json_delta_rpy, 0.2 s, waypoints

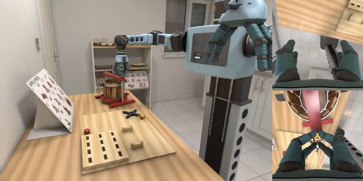R 331 -478 997, 0 0 -100, -100 3 0, 0, tips 19 -7 130, 19 7 131, -19 6 131, -19 -7 130. L 409 291 1167, 0 0 -100, 0 -100 0, 112, tips 19 66 131, 19 -66 131, -19 -66 131, -19 66 131. Base. Camera 814 512 1212, -49 -82 -28, -86 51 0

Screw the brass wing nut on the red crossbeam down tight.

{"right": {"position": {"x": 0.6, "y": -0.2, "z": 1.5}, "rotation": {"roll": 0.0, "pitch": 0.1, "yaw": -5.9}, "thumb": {"thumb_x": 0.0, "thumb_y": 27.0, "thumb_z": -17.0}, "index": {"index_x": 0.0, "index_y": -37.9, "index_z": -31.9}, "middle": {"middle_x": 0.0, "middle_y": -38.0, "middle_z": -32.0}, "ring": {"ring_x": 0.0, "ring_y": 37.0, "ring_z": -30.0}}, "left": {"position": {"x": 0.2, "y": 0.3, "z": -0.1}, "rotation": {"roll": -0.1, "pitch": 0.0, "yaw": 0.0}}, "base": {"forward": 0.2, "left": -0.1, "turn_left": 0.0}}
